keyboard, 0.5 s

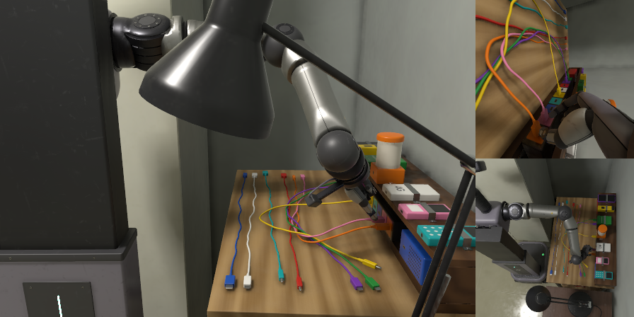R 263 322 728, 58 82 -3, 7 -1 100, 12, tips 13 21 104, 13 56 105, 6 37 56, -9 35 50. Base. Camera 392, 0 28 96, 100 1 0

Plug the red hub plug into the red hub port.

> a36 r34 w122 i9 e26 j19 thumb -1 0 0 middle 0 0 3 ring 0 0 2
